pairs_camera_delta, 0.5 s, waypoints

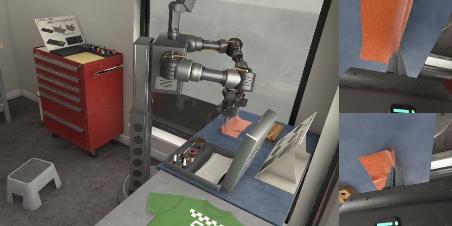R 350 66 1830, -3 87 49, -82 -31 48, 2. L 448 8 1958, -9 90 42, -82 -31 48, 2. Base. Camera 916, 7 -89 -45

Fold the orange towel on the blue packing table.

R: position x=-22 y=+14 z=+23 rotation rx=+0.1 ry=+0.0 rz=+0.0 grip=+3 | L: position x=-21 y=+13 z=+22 rotation rx=+0.2 ry=-0.8 rz=-0.3 grip=-2 | base forward=+0 left=+0 turn_left=+0.0
